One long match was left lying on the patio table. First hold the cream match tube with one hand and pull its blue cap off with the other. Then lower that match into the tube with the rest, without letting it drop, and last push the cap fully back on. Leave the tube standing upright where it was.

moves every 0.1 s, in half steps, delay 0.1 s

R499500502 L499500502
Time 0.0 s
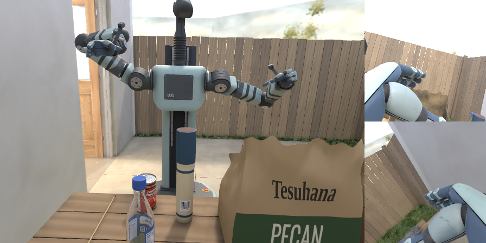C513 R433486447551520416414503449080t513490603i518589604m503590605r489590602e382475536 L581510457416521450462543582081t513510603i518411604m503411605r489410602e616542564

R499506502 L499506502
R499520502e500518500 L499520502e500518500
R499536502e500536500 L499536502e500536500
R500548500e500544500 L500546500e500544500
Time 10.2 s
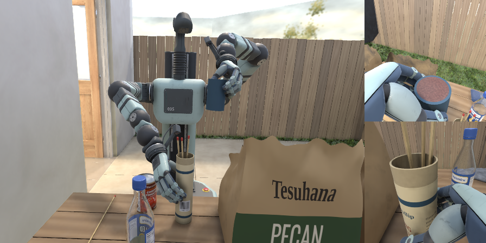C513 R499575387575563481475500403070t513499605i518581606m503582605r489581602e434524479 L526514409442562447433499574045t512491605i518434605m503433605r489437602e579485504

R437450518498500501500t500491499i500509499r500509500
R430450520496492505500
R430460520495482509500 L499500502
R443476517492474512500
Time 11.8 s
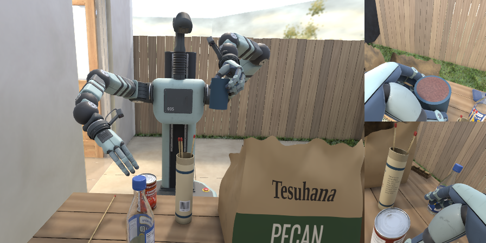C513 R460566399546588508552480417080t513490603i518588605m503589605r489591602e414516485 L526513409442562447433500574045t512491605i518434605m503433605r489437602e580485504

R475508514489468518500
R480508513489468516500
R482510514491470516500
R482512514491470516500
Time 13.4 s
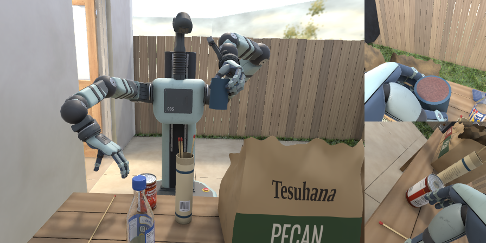C513 R446576408500600500598500480080t513490603i518588605m503589605r489591602e421521482 L526513409442562447433500574045t512491605i518434605m503433605r489437602e580485504

hold
hold
R501500504
hold
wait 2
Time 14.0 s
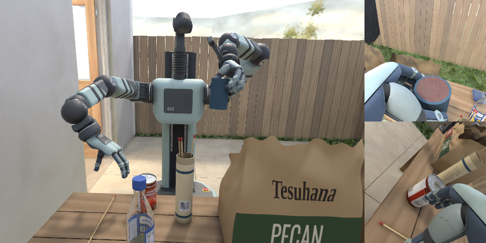C513 R446576408501600500598499480080t513490603i518588605m503589605r489591602e420521482 L526513409442562447433500574045t512491605i518434605m503433605r489437602e580485504

Rm500499500
Ri499501499m500488500r500492501
Ri497501499m500465490r500469497
Ri496502499m501454470r502448476
Ri496503499m502464460r502456459
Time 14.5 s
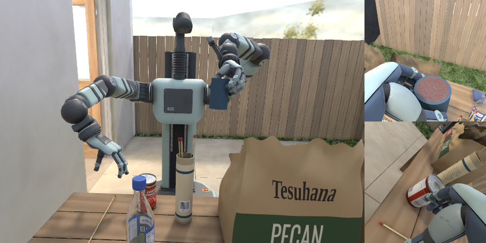C513 R446576408501600500598499480067t513490603i515586605m504553593r489556597e420521482 L526513409442562447433500574045t512491605i518434605m503433605r489437602e580485504

Rm502483470r503478459
hold
Rm500499495
Rr500500497 Lt502464490
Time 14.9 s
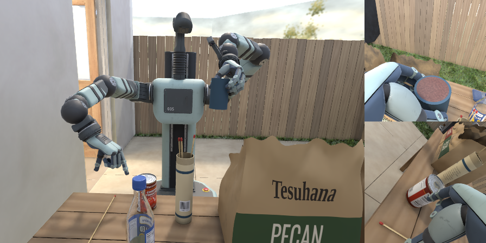C513 R446576408501600500598499480060t513490603i513589604m505536563r492534557e420521482 L526513409442562447433500574045t512491605i518434605m503433605r489437602e580485504

R499504502t500503501i500492501
R499508502t500506501i500489497
R499516502t500508499i500488492
R499522502t500510494i500490488
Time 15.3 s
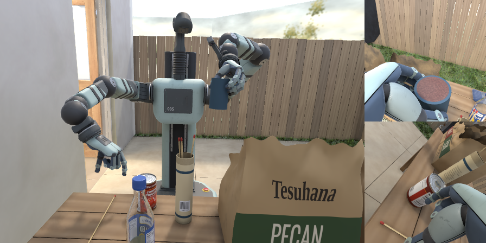C513 R446578408501600500598499480045t513498604i513574599m505537562r492534555e420522482 L526513409442562447433500574045t513491605i518434605m503434605r489437602e580485504

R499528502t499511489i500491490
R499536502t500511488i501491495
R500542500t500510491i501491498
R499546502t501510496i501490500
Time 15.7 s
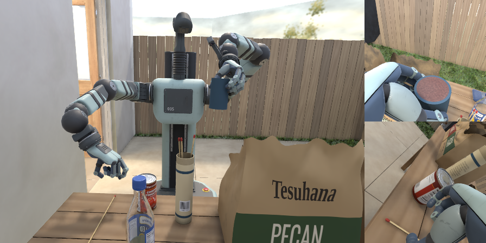C513 R446585408501600500598499480027t513510592i513564592m505537562r492534555e421527481 L526513409442562447433500574045t513491605i518434605m503434605r489437602e580485504

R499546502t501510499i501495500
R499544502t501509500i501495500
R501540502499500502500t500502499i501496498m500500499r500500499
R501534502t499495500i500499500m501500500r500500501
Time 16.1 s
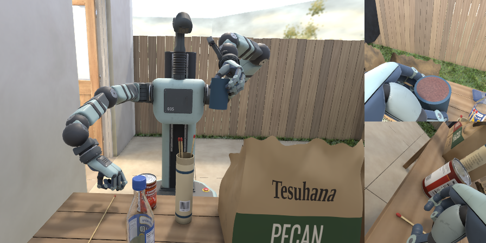C513 R446595408500600500598500480014t514520591i515557591m505537562r492534555e422533480 L526513409442562447433500574045t513491605i518434605m503434605r489437602e580485504

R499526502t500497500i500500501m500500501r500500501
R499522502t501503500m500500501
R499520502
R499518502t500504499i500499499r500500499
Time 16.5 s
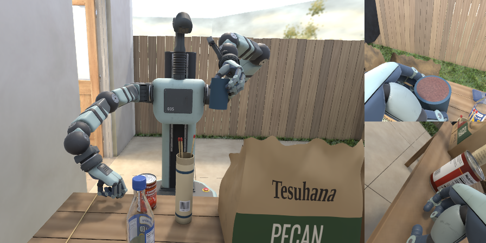C513 R445600408500600500598500480014t514520591i515557592m505536563r492534556e423538480 L526513409442562447433500574045t513491605i518434605m503434605r489437602e580485504

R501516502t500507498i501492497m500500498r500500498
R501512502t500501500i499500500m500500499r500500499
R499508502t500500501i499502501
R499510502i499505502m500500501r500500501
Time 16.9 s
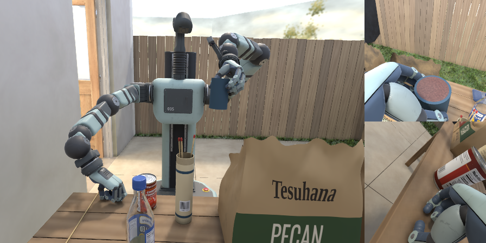C513 R446602408500600500598500480008t514524590i515553590m505536562r492534555e423540480 L526513410442562447433500574045t513491605i518434605m503434605r489437602e580485504

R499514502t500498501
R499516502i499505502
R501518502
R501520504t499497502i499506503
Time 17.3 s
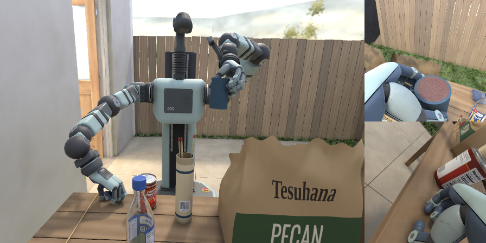C513 R446603407500600499598500480009t515524589i515554590m505536562r492534556e424541480 L526513410442562447433500574045t513491605i518434605m503434605r489437602e580485504

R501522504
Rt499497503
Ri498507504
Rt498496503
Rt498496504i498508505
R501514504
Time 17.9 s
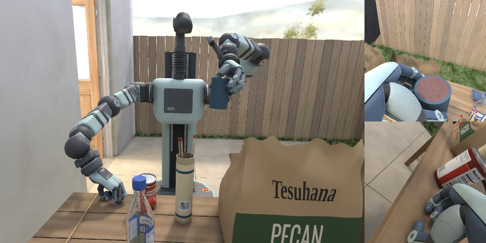C513 R446602407500600499598500480009t515524589i515554590m505536562r492534556e424542480 L526513410442562447433500574045t513491605i518434605m503434605r489437602e580485504

R499498504t498495504i498509505
R487486509502496501500t498495503
R468480518502490501500t499497501
R449482525501486498500t501502498i500501500
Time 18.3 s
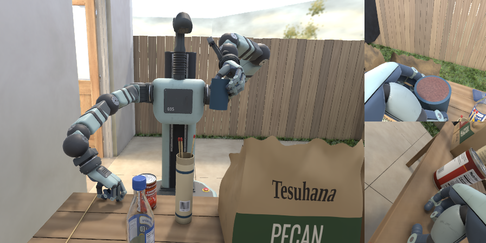C513 R441599410500600500599500485018t513519593i513563595m505536562r492534556e421538480 L526513409442562447433500574045t513491605i518434605m503434605r489437602e580485504

R438492530501484498500i501495498
R445508526502488501500t501503498i501494497
R469522516502492501500
R489528509
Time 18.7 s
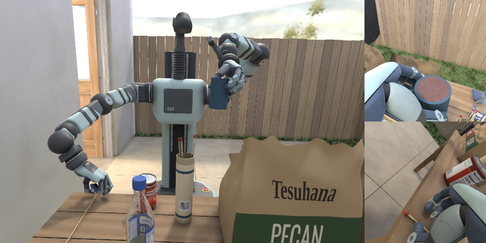C513 R431602414500600501600500493012t514523590i514557592m505536562r492534556e417541482 L526513409442562447433500574045t513491605i518434605m503434605r489437602e580485504

R498524506
R499520504i500499501
R499526504 L500502500
R499528504t500503499i501496499m500500499r500500499
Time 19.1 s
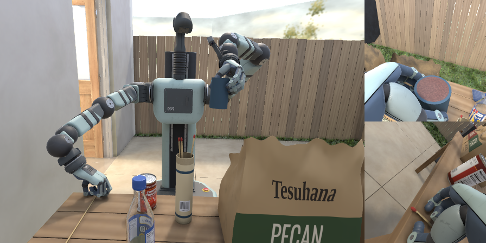C513 R431603414500600500600500493011t515523589i515557590m505536562r492534556e418544482 L526513410442562447433500574045t513491605i518434605m503434605r489437602e580485504

Rt500509497i501490497m500500497r500500497
Rt501512496i502487496
Rt500509499i501491499m500500497r500500498
Rt501503502i500499503m500500497r500500498
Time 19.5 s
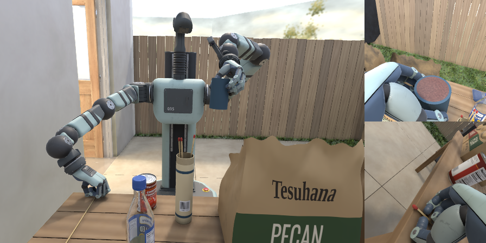C513 R431603413500600500600500493000t515532586i516547586m505536559r492534553e418544482 L527513410442562447433500574045t513491605i518434605m503434605r489437602e580485504

R498524506t500497503i499504504r500500498
R498528506t500494504i499504505m500500497r500500498
R500530506t499492504i498505505r500501498
Rm500500501r500501501
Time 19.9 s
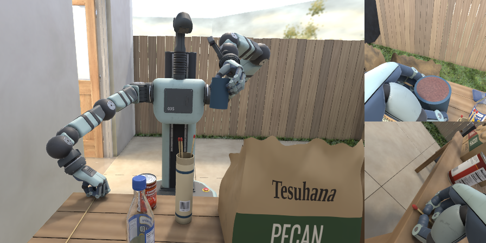C513 R431603413500600500600500493000t515532586i516546586m505537555r492534550e418545482 L527513410442562447433500574045t513491605i518434605m503434605r489437602e580485504

Rm500500504r500500502
Rt500491505i498510506m500500504r500499503
hold
hold
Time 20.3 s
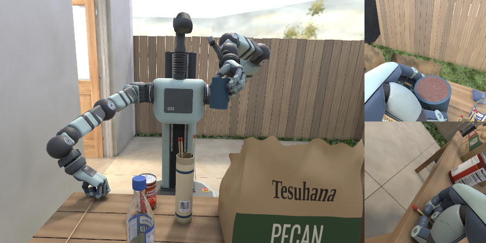C513 R431603413500600500600500493000t515530586i516547586m505536560r492534553e418545482 L527513410442562447433500574045t513491605i518434605m503434605r489437602e580485504

Ri498509505m500500502r500500502
R500526506t500496504i499504505
Rt500499504i499502505m500501500r500501500
Rt500500503i499501504m500500497r500500497
R500522506
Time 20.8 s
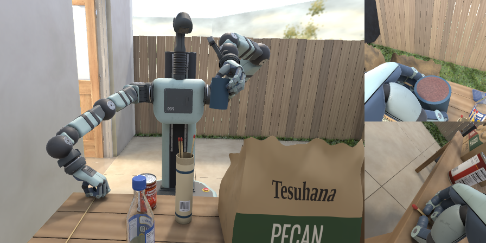C513 R431603413500600500600500493000t515531586i516547587m506537560r492534554e418545482 L527513410442562447433500574045t513491605i518434605m503434605r489437602e580485504

R498516506i499500503m500500497r500500498
R498508506t500500502m500500497r500500498
R500500506
R500490506t501501501i500499502m500500497r500500498
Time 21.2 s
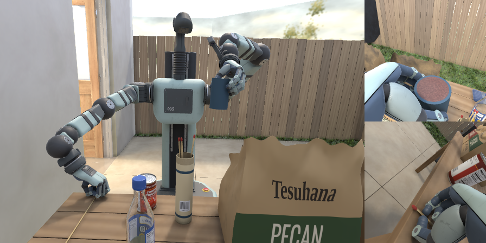C513 R431603414500600501600500493000t515531588i516546589m506537556r492534550e417543482 L527513409442562447433500574045t513491605i518434605m503434605r489437602e580485504

R499480504t500502500i500498501r500500498
R499470502t500503500r500501498
R501468502t500503500i500497500m500501499
R502474501t500500502i500500502m500500508r500500507
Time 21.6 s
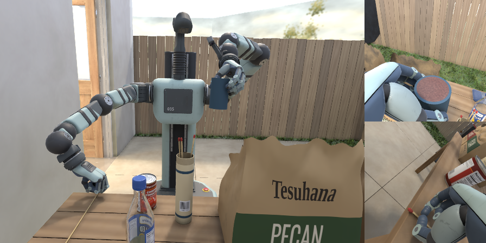C513 R431597414500600501600500493000t515534589i516544590m506537554r492535548e415537482 L526513409442562447433500574045t513491605i518434605m503434605r489437602e580485504

R501484502t500502502i500498501
Rt500503501
R499498502t500500499i500499500
Rt500502499i500497499m500500499r500500499
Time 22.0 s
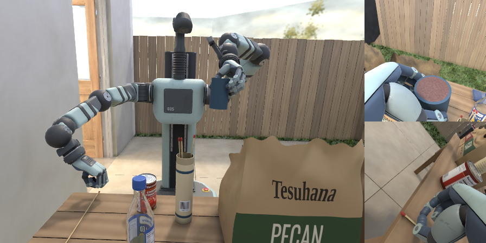C513 R431595414500600501600500493000t515534591i516544592m506537562r492534555e415536482 L526513409442562447433500574045t513491605i518434605m503434605r489437602e580485504

Rm500500498r500500497
Rt500502499r500500498
Rt500498500i500503500
R502504501t500492501i499509500m499500502r500500502
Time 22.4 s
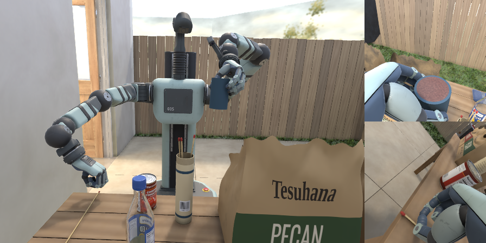C513 R431595414500600501600500493000t514534590i516543592m506537560r492534553e415536482 L526513409442562447433500574045t513491605i518434605m503434605r489437602e580485504

R502508501498500499500t500489501i499512500
R502512501
R499514502i499505500m500500501
R501516502
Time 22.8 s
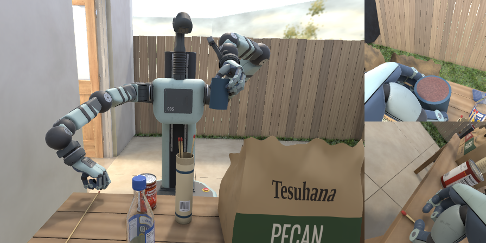C513 R431597414500600501600500493010t514523591i515556592m505536562r492534555e415538482 L526513409442562447433500574045t513491605i518434605m503434605r489437602e580485504

R501516502
R502516501t500499499 Lt500464490m502513497r501506498
R502514501
R501514502
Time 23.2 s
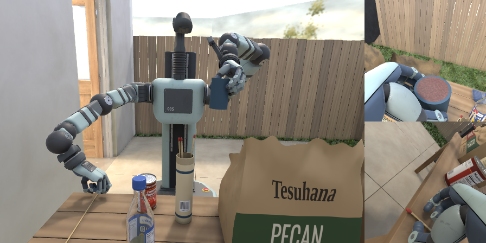C513 R432600413500600501600500493011t514523591i514556592m505536562r492534555e416541482 L526513409442562447433500574045t512491605i518434605m504433605r490437602e580485504

R499510502
R499508502
hold
hold
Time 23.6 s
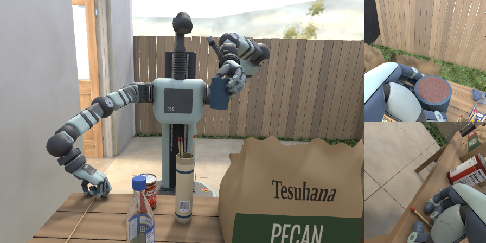C513 R432602413500600500600500493011t514522590i514556591m505536562r492534555e417542482 L526513409442562447433500574045t511491605i518434605m505433605r490437602e580485504

R499504504 Lt503464490m500513497r500505499
Rt500504500i500496500
Rt500505500
Ri500496500
Ri500496501
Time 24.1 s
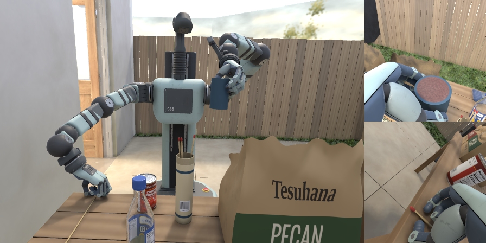C513 R432602414500600500600500493005t514526590i515553591m505536562r492534555e417542482 L526513409442562447433500574045t512491605i518434605m504433605r490437602e580485504

Ri500496501
Rt500502501i500496501
Rt500502500i500495500
Rt500503500
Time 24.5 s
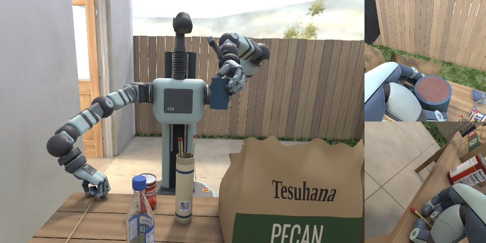C513 R432602413500600500600500493001t514528591i515548591m505536562r492534555e417542482 L526513409442562447433500574045t512491605i518434605m504433605r490437602e580485504

Rt500504500i500495500
Rt500504500
Rt500504500i500497500
Rt500499500i500499500
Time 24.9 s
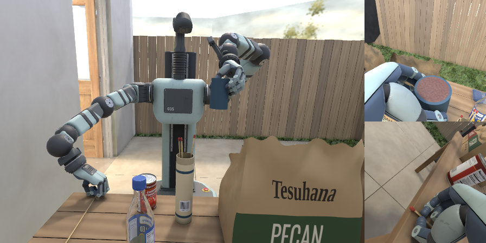C513 R432602414500600500600500493000t514532591i516544591m505536562r492534555e417542482 L526513409442562447433500574045t512491605i518434605m504433605r490437602e580485504

Rt501501498i501498498m500500499r500500499
Rt501502498i501497498m500500497r500500497
R499500504t501504498 Lt504464490m500513497
R499492502t500503499i500497499m500500497r500500498
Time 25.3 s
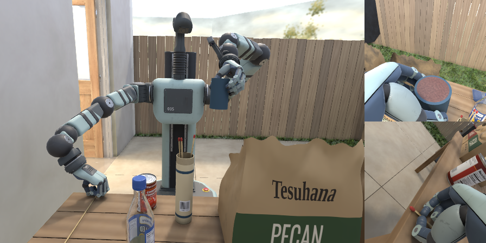C513 R431602414500600501600500493000t515532589i517543591m505536560r492534553e417542482 L526513409442562447433500574045t513491605i518434605m504434605r490437602e580485504

R499486502m500500497r500500498
R501482502t500503499i500496499r500500498
R499478502i501496498m500500497r500500498
R499474502t501504498r500500498
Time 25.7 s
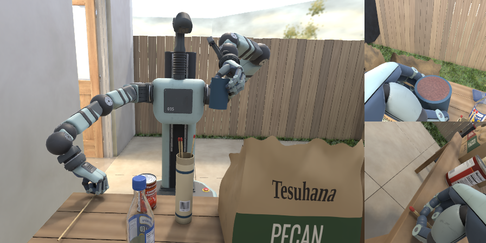C513 R431599414500600501600500493000t515532590i516543591m505536557r492534551e416539482 L526513409442562447433500574045t514491605i518434605m504434605r490438602e580485504

R501470502
R501470502m500501498r500501498 Lt500464490r501505499
R500472500
R499478502
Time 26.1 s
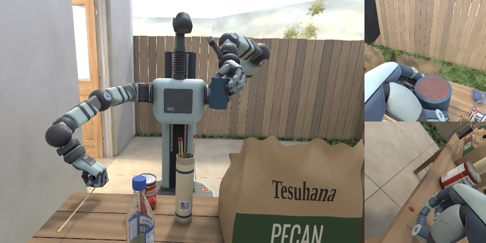C513 R431592414500600500600500493000t515532590i517543591m505537554r492535548e415534482 L526513409442562447433500574045t514491605i518434605m504434605r490438602e580485504

R501486502
Rm500500499r500501499
hold
hold
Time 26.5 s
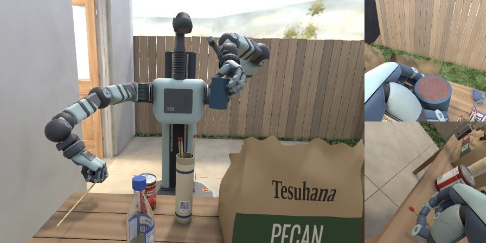C513 R432591414500600501600500493000t515532590i517543591m505537553r492536547e414533483 L526513409442562447433500574045t514491605i518434605m504434605r490438602e580485504

Rt501506497i501494496
R499500502t501510495i501491494e496486499
Re496478501
Rt501510494
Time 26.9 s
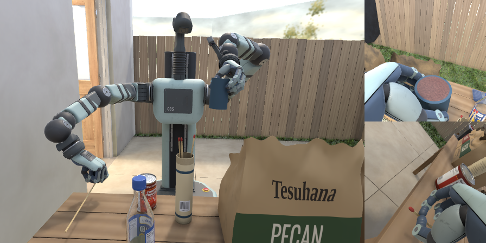C513 R431591414500600501600500493000t514532590i517543591m505537553r492536547e414530483 L526513409442562447433500574045t514491605i518434605m504434605r490438602e580485504

R499500502498502501500t502510494i501490493e497484503
Re497482503
R501486502500500500500
R501468502
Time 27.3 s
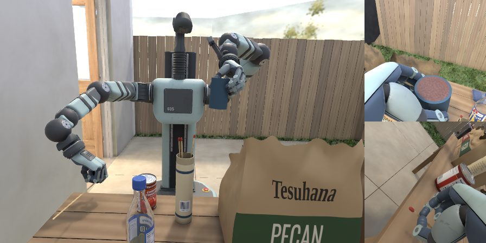C513 R431590414500600500600500492000t514532590i516543592m505537553r492536547e413527483 L526513409442562447433500574045t514491605i518434605m504434605r490438602e580485504

R502442499501502498500
R507418498504506495500
R514406496505510489500 Lt499464490
R521404491509516482500
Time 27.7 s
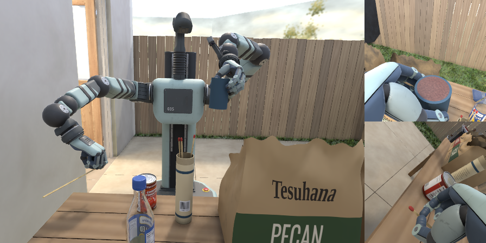C513 R433573413505600502599496488000t515532590i516543592m505537553r492536547e413520485 L526513409442562447433500574045t513491605i518434605m504434605r490437602e580485504

R526416489513520477500
R528432487513522475500
R530446488513524475500
R530448488513524475500
